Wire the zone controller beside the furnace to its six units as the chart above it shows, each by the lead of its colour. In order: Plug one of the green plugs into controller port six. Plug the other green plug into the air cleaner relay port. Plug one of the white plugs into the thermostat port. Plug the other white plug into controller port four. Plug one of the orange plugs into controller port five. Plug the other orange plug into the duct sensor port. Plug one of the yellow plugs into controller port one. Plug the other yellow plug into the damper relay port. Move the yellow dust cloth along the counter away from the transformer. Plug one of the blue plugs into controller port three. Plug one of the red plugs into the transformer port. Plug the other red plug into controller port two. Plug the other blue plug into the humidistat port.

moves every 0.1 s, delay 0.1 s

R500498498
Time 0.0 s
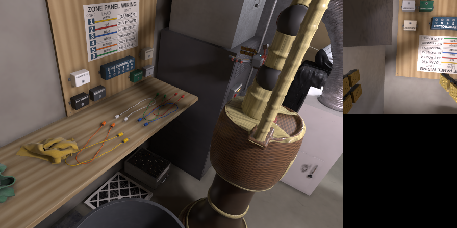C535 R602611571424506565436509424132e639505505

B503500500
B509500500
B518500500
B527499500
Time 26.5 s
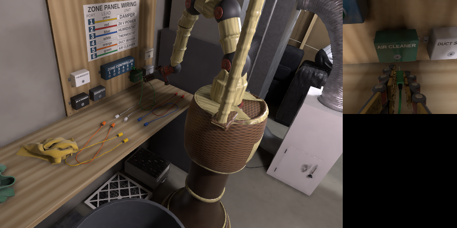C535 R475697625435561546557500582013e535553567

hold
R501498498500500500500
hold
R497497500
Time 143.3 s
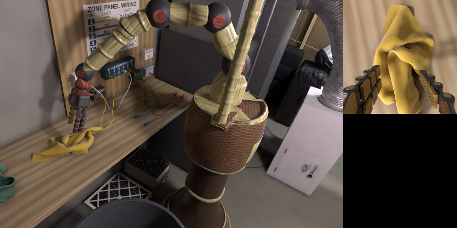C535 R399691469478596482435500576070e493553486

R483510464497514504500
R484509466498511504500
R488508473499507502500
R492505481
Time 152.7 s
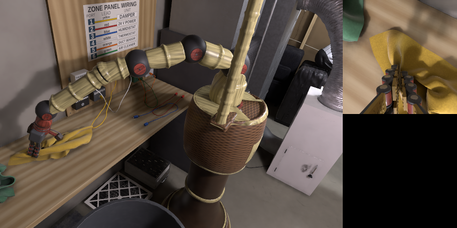C535 R362713441462592501503500600003e479595463

R497498492500498505500
R498498493500498505500
R499498495499499504540
R501497498499499502540
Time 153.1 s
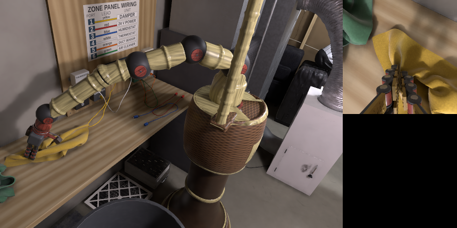C535 R360713437456590501501499600003e479597462

R502498500500499501540
R502498501500500501540
R502498500500500500540
R502497500500500500540
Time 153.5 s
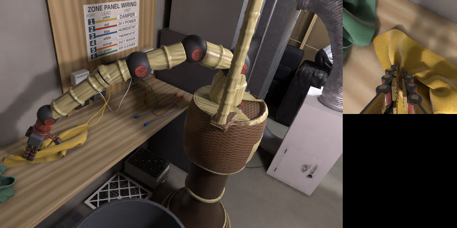C535 R360713437454589500500500600006e480597462

R503497501500500500540
R503497501500500500540
R502497501500500500535
hold
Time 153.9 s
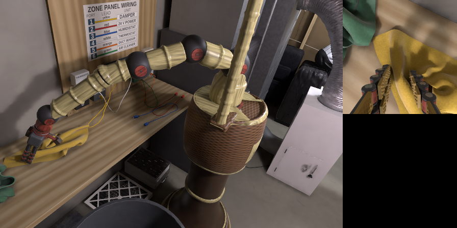C535 R360713436455589500500500600034e480596462

hold
hold
R502496501
R503490501
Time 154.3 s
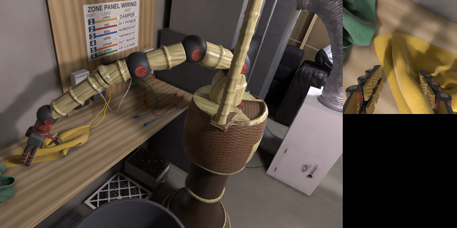C535 R360713436455589500500500600065e480597462

R503483501
R503475501
R504470501
R508469503
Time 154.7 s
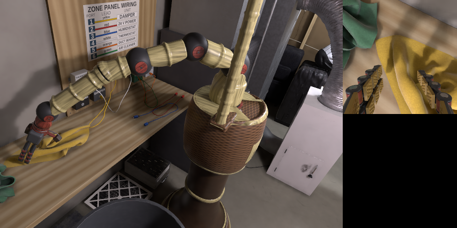C535 R360708437455589500500500600065e480591462

R513471504
R518475506
R520478507
R517483506e506488502
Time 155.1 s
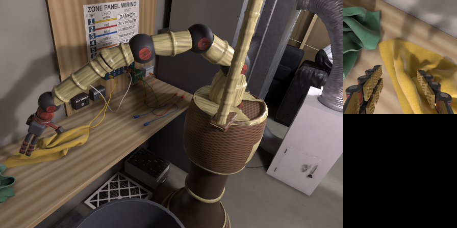C535 R364697438454589500500500600065e483577463

R513488504e503496501
R507493502e500502500
R503496501e497506499
R502499501e496509499
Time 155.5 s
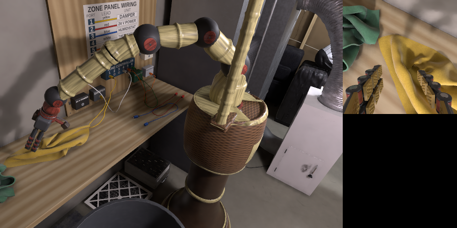C535 R369692439454589500500500600065e486570464

Re496509499
hold
hold
R503497501
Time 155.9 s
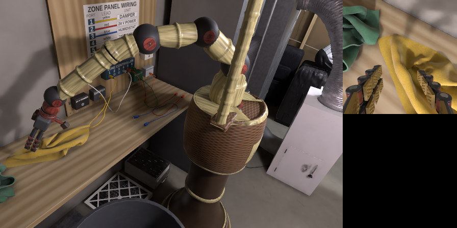C535 R369692439455589500500500600065e486570464

R502496501
hold
hold
hold
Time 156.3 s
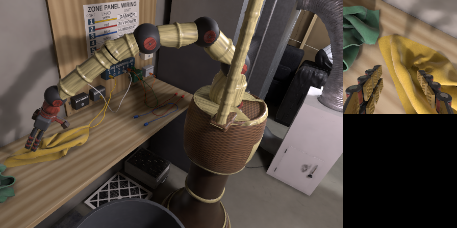C535 R370692439455589500500500600065e486570464

R513491506501497501463
R526484512503493503500
R537476517503491504500
R544474521502490504500
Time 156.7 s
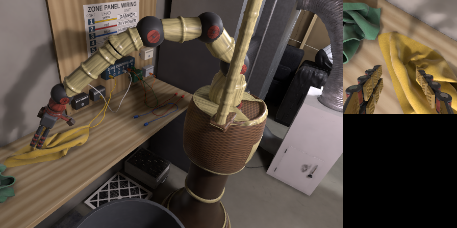C535 R374689441453588500495498600065e490563465

R545473522500490505500
R545474523498492505500
R544474522496494505500
R544475523496495505500
